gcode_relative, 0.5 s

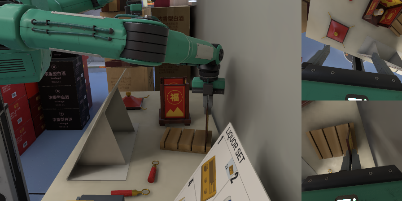R 695 -190 144, 0 0 -100, 89 -45 0, 4. L 508 215 398, 0 0 -100, 0 -100 0, 110. Base. Camera 321 -1038 528, 18 92 -35, 98 -20 -4

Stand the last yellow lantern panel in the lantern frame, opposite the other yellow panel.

T1 G91 G1 X-0.5 Y0.2 Z27.7 A0.0 B0.0 C0.0 S0.0
